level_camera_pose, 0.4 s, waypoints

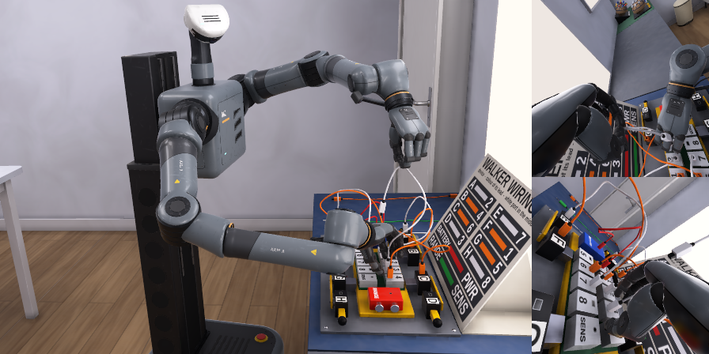R 254 552 1059, 40 90 15, 49 -35 80, 37, tips 18 17 123, 26 71 125, 6 70 124, -15 70 121. L 300 332 1085, 0 100 0, -29 0 96, 0, tips 18 -39 108, 24 -50 109, 6 -45 63, -14 -43 56. Base. Camera 623, -1 30 95, 100 5 0
R563638515540590515549465580037t500500500i500500500m500500500r500500500 L575583521500600500471500596000t500500500i500500500m500500500r500500500 B500500500

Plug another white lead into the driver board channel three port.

R547616514542590495539487591031t499505500 Lt501489494i499511493r500501500
